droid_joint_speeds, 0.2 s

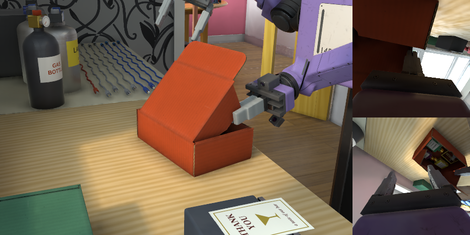R joints 143 53 60 116 -57 -87 42, 516 -199 974, 51 1 -86, -58 74 -34, 84. L joints 102 23 62 124 -128 -114 158, 527 39 831, 97 3 -25, -4 100 -4, 2. Torso joints 570. Base. Camera 1050 608 1119, -51 -78 -36, -84 55 0

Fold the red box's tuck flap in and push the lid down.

[-0.23, -0.44, 0.14, -0.59, 0.58, -0.23, -0.73, 0.11, 0.00, 0.00, 0.00, 0.00, 0.00, 0.00, 0.00, 1.00, 0.000, 0.000, 0.000, 0.00]
